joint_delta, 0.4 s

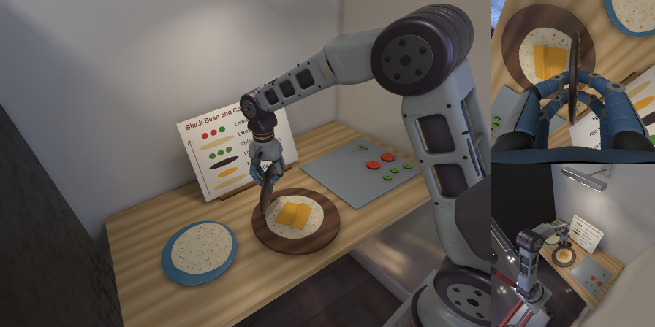R joints -8 20 101 0 60 -27, 813 76 156, 0 -1 -100, 82 58 -1, 3, tips 19 -7 145, 18 12 146, -18 12 146, -18 -7 145. Torso joints 375. Camera 261 474 698, 71 -42 -57, -58 -80 -14

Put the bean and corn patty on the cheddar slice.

R509496569505433458497t500508496i500485494m500485493r500513494
